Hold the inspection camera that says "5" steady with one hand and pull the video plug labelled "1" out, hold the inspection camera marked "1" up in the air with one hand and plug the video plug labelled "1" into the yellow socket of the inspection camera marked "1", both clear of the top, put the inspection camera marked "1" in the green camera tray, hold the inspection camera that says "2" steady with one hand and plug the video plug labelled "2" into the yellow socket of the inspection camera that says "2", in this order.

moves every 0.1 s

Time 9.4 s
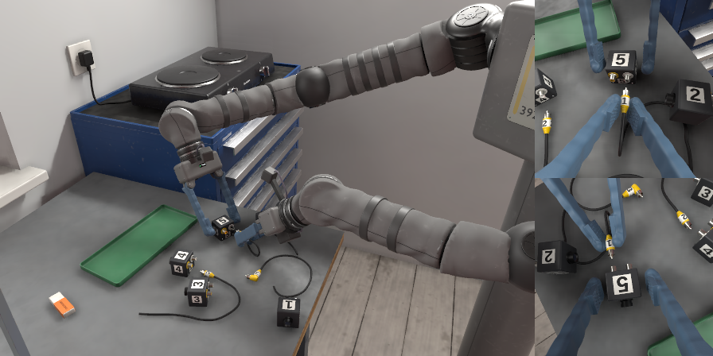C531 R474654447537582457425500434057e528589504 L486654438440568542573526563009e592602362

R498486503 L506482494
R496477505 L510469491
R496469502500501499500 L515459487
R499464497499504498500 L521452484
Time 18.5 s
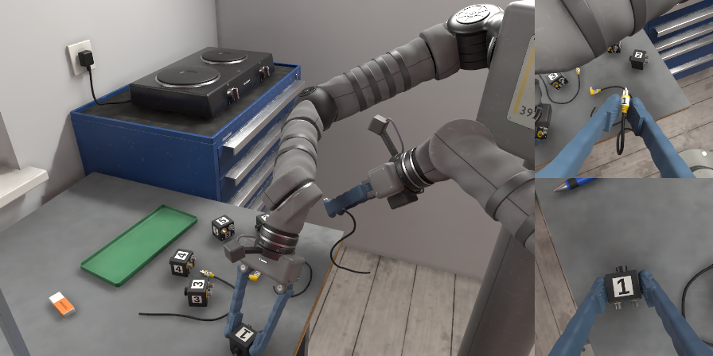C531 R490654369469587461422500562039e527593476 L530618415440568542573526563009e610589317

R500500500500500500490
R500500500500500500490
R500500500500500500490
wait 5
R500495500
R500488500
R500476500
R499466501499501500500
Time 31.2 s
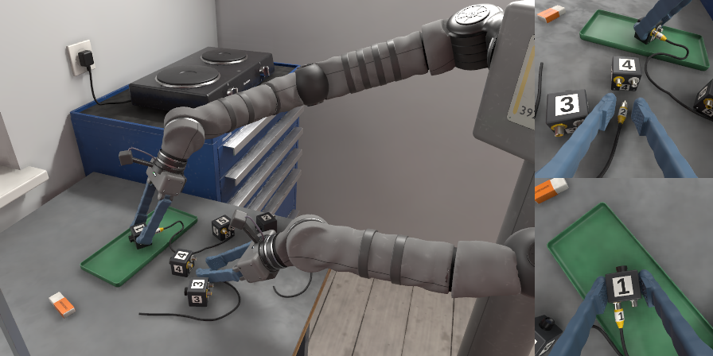C531 R428653439457587475450500587039e526587501 L468656414423555533540500592022e594604362

hold
hold
R500500500500499500517 L499502500500500500478
hold
hold
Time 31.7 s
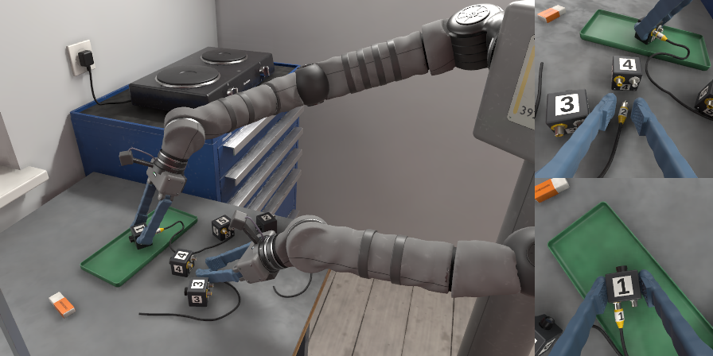C531 R428653439457587475449500586039e526587501 L468656414423555533539500592014e594604362

hold
hold
hold
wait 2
R500496500 L501497500
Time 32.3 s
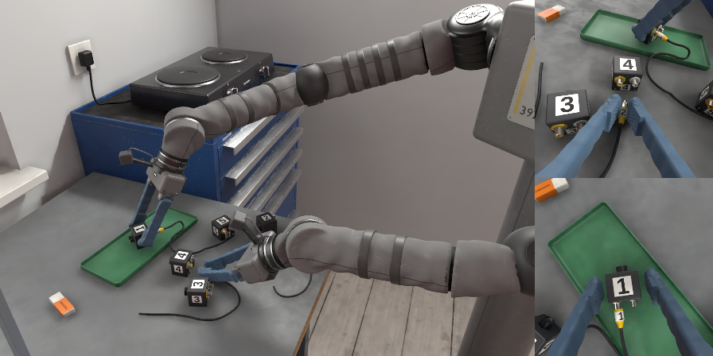C531 R428653439457587475449500586056e526587501 L468656414423555533539500592008e594604362

R501491501500501500500 L501491500
R504481503 L501479501
R508473504 L500468501
R515467506 L501462501502501500500
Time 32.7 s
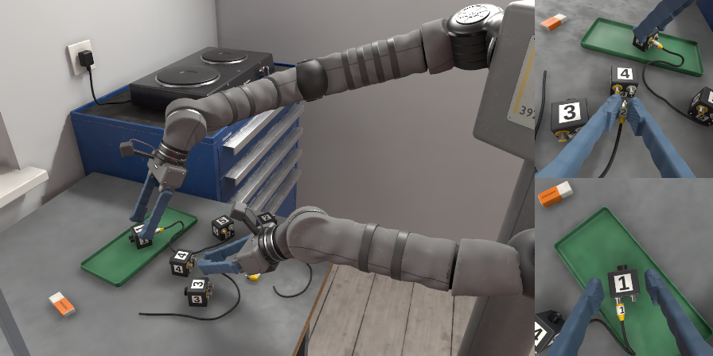C531 R430647440457587475450500587056e526585504 L468650415423555533539500592008e594603360

R524465507501500498500 L503460501505501501500
R537470509502501497500 L505462503510501503500
R548476510503501495500 L508466505515502504500
R559483511503501494500 L510471507520502505500
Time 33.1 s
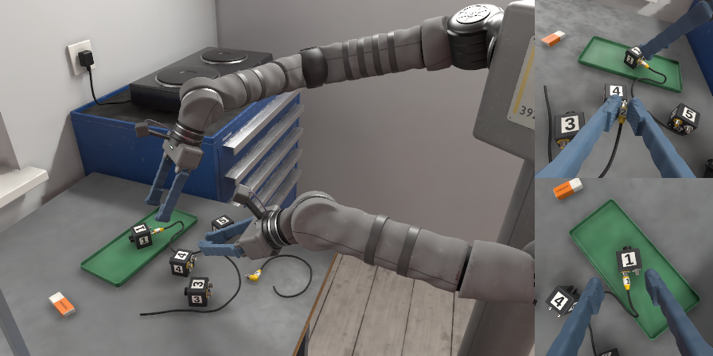C531 R441637442459588477451500587056e528580514 L470638416422549540541491591008e595602354

R565488511504500493500 L512474507523502506500
R568492511504500493500 L513475508525502507500
R569495512504500493500 L513476507526502507500
R570500512504501492500 L513476507526503507500
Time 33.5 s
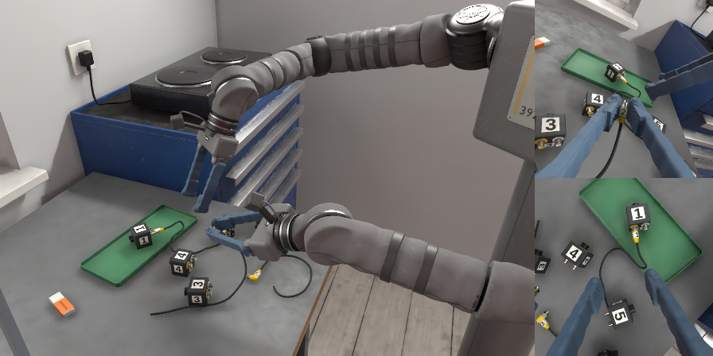C531 R462634446464591481451499587056e532576526 L474630418421532552544470585008e600608350

R571504512504501492500 L513476507526503507500
R570507512504501492500 L513476507526502507500
R570509511504500492500 L514476506526502507500
R566510511504500492500 L517476507526501506500
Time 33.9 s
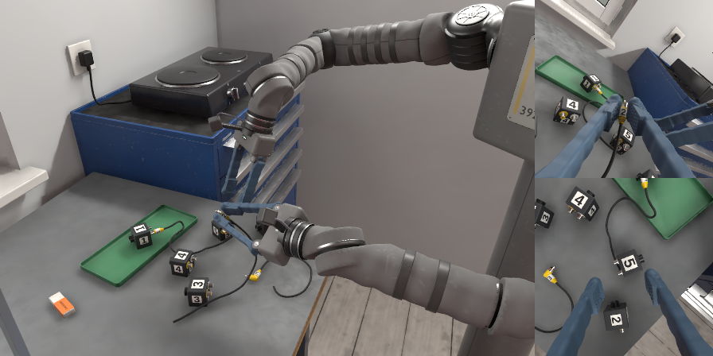C531 R484636449471594485452499588056e537574534 L478623420421511561549451572008e606614349

R560509510503500493500 L523476507526500506500
R547507508503500494500 L534478507526498504500
R534506506 L546481508526496502500
R520504503501500497500 L557485509525494499500
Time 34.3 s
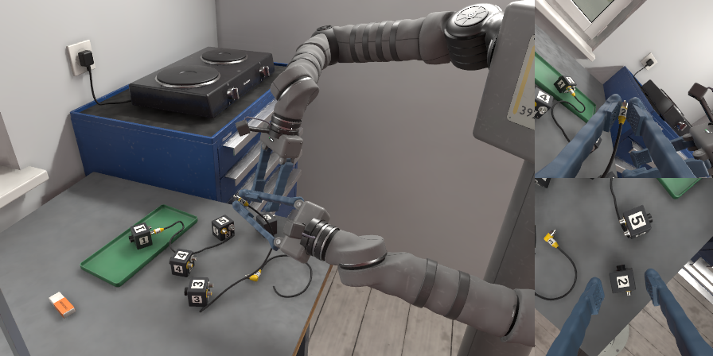C531 R499638451476596487452499588056e540573539 L488616422419492559549434557008e617626354

L564486512524494497500
L564494516520493495500
L560505519516494491500
R500500500 L552523525509494486500
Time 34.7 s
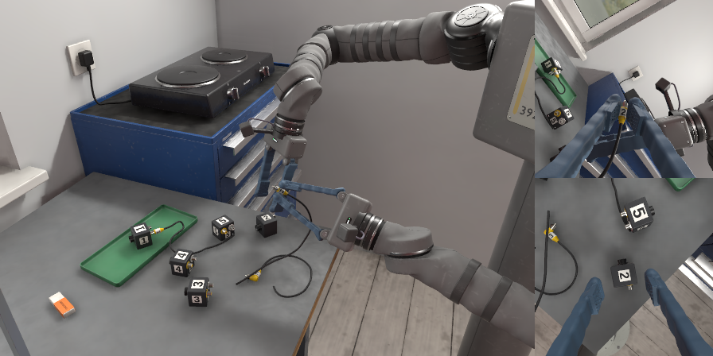C531 R500639451477596487452500588056e540573539 L505614426415484551542422546008e626627341

L545540529503494481500
L538551532498494478500
L534553532496495478500
L528546528495496481500
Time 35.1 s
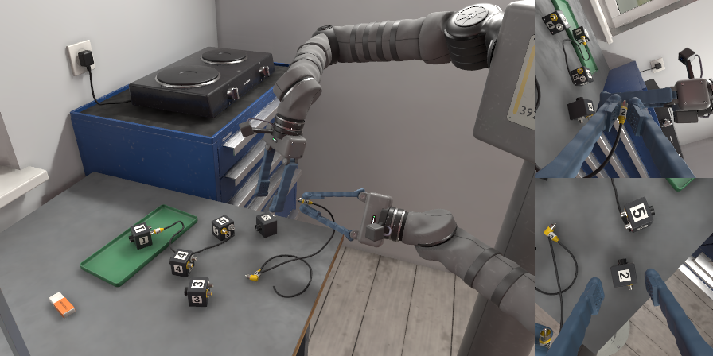C531 R500639451477596487452500588056e540573539 L520629436410504544519414547008e627626339

L521534521496497485500
L513521513
hold
hold
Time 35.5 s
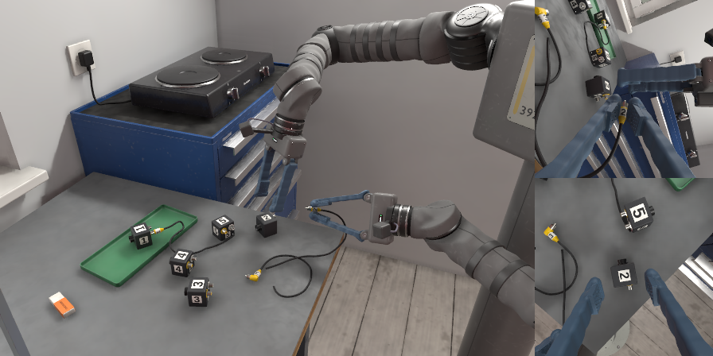C531 R500639451477596487452500588056e540573539 L524636440410514542509414550008e626627342

L501502501500500499500
hold
L500500500
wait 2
R500505500
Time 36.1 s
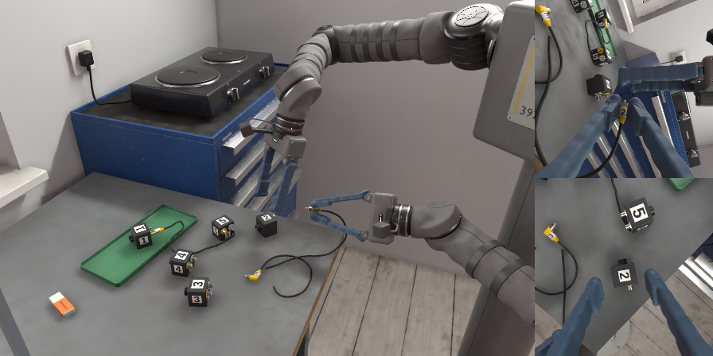C531 R500639451477596487452500588056e540573539 L524636441410515542509414550008e626627342

R499511499
R498522498
R497530498
R497533498
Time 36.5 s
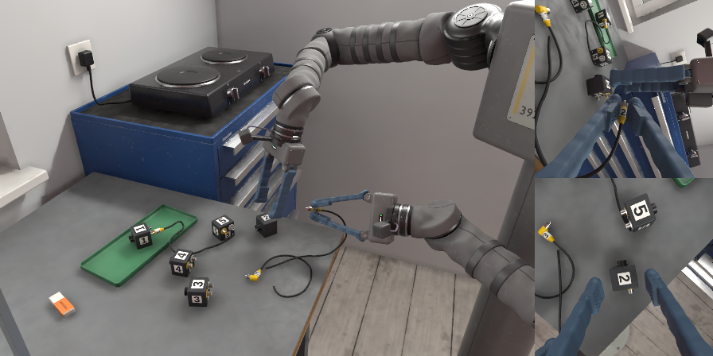C531 R500644451477597488452500588056e540575538 L524636441410515542509414550008e626627342

R497530498500500500500
R498523498
R499517499
hold
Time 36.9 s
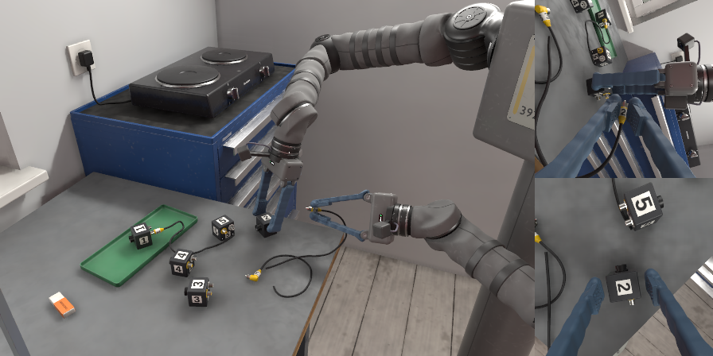C531 R499652450477597488452500588056e540578537 L524636441410515542509414550008e626627342

R500505500
hold
R500501500500500500460
R500500500500500500460
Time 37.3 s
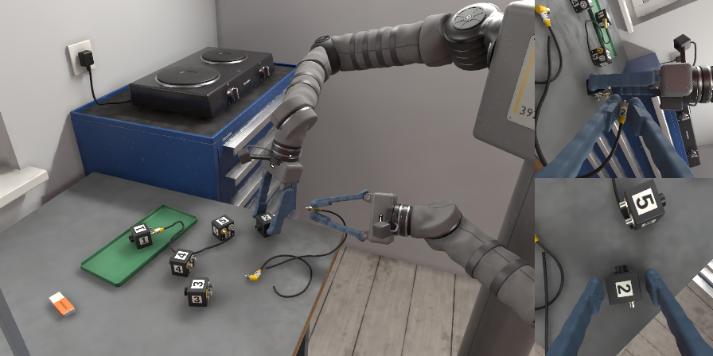C531 R499654450477597488452500588056e540579537 L524636441410515542509414550008e626627342

R500500500500500500460
R500500500500500500460
R499500500500500500490
R499500500500500500490
R500500500500500500490
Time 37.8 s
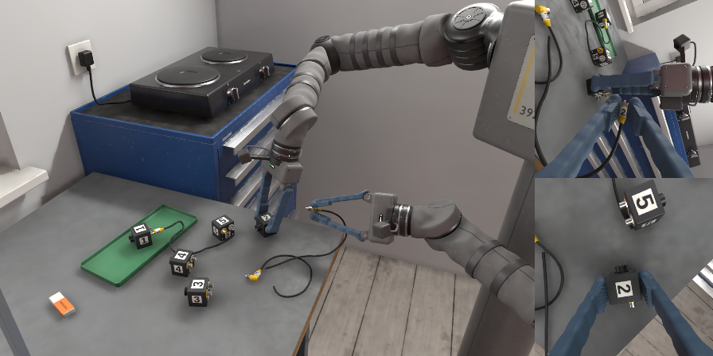C531 R499654450477597488452500588039e540579537 L524636441410515542509414550008e626627342

R500500500
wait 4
R500500500500503500500 L497500503499499498500
R500499500500506500500 L494501508497497496500
R500499500500512500500 L489502516495493493500
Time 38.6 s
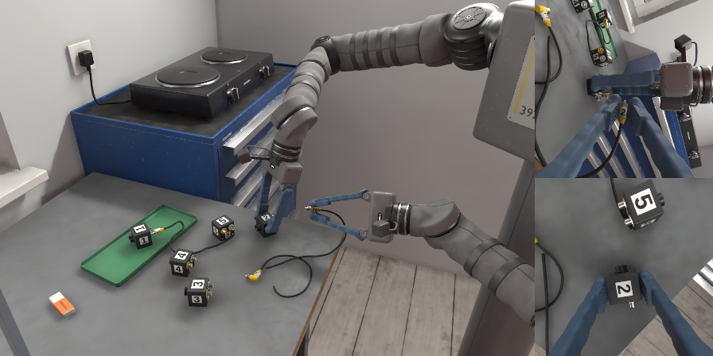C531 R499654450477597488454500589039e540579537 L523636441410517541507414551008e624627343

R500499500500516500500 L485505523493490489500e473499540
R500499499500518500500 L482510529491488486500
R500499499500517500500 L481516530490487485500
R500500499500513500500 L482522526491489487500
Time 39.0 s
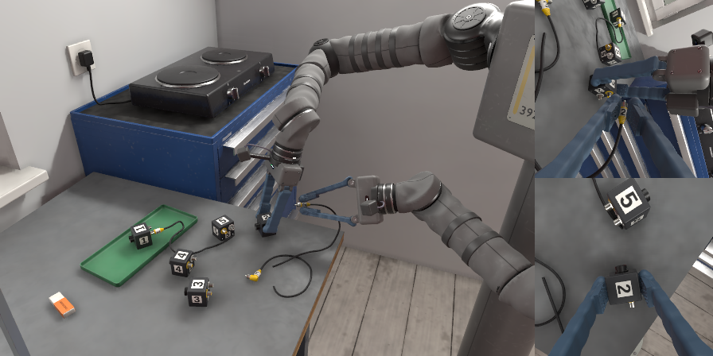C531 R499653450475597492471500596039e539581535 L518639449409531528491419558008e616627357

R500500500500509500500 L483525519493491490500
R500501500 L485525510
L487523504498497496500
L490519500
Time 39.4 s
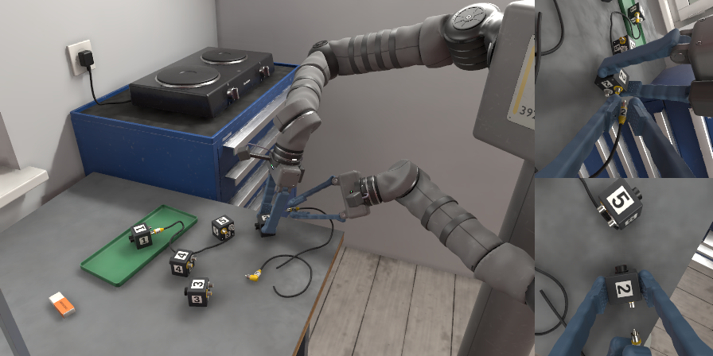C531 R499654450475597494478500598039e539581534 L513646454410540519479424562008e613627369

L493514499
L495508499500500500500
hold
hold
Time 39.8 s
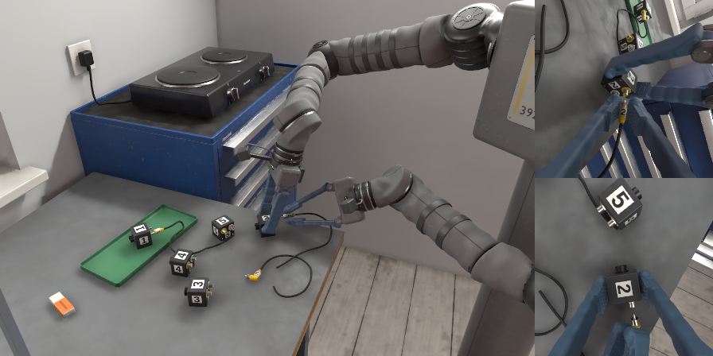C531 R499654450475597494478500598039e539581534 L511650454411541519478424562008e613626370

hold
hold
L499500499500500501500
L498500499499500503500
L497500499499500504500
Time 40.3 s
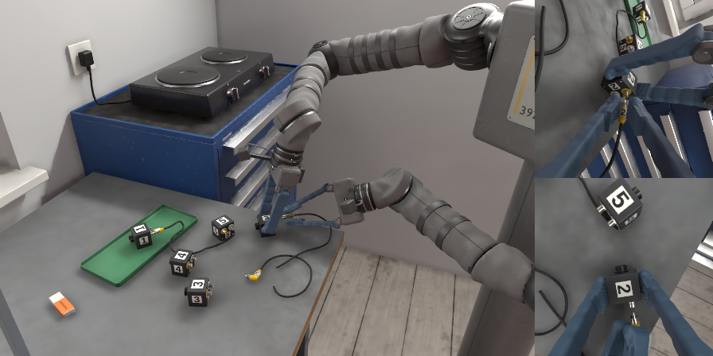C531 R499654450475597494478500598039e539581534 L511650454410540519479424562008e613626370

L495500499499500505500
L494500499
L494500498
L494500498
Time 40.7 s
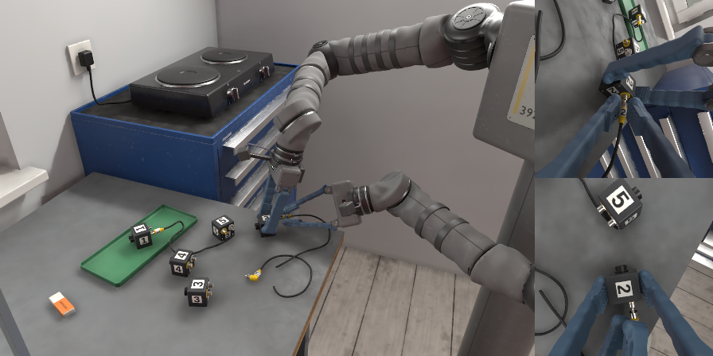C531 R499654450475597494478500598039e539581534 L509650453409536518482424562008e613626370

L494500499
L495500499
L496500499
hold
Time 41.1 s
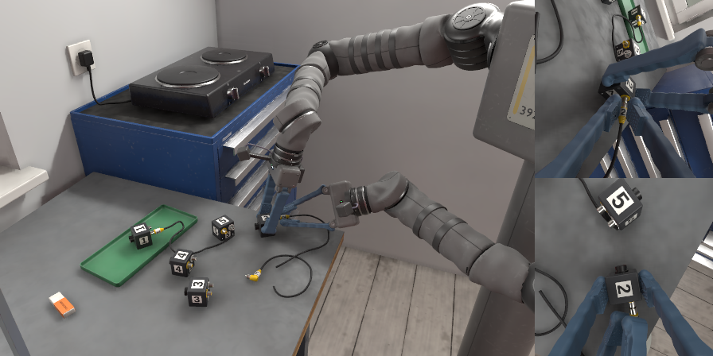C531 R499654450475597494478500598039e539581534 L508650453409536518483424562008e612626370

hold
hold
R502500500 L496500499
R503500500 L494499498
R505500501 L492499498
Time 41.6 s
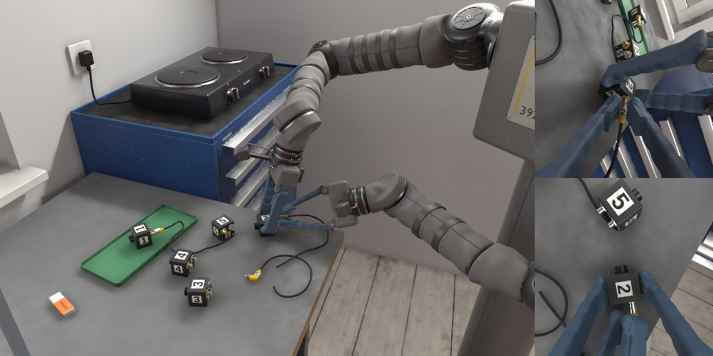C531 R498653450474596494478500598039e539581534 L507650453409536519482424562008e612625370

R507500501 L490500497
R508500502 L490500497
R510501501 L489500496
R511501501
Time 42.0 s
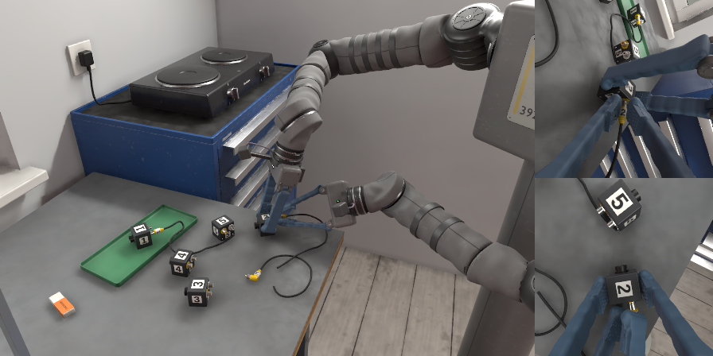C531 R498653450473596494478500597039e539581534 L506650453409536520483424562008e611625370

L490500495
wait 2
R507501500 L493501497
R505501500 L496501497
R503501499 L498501498
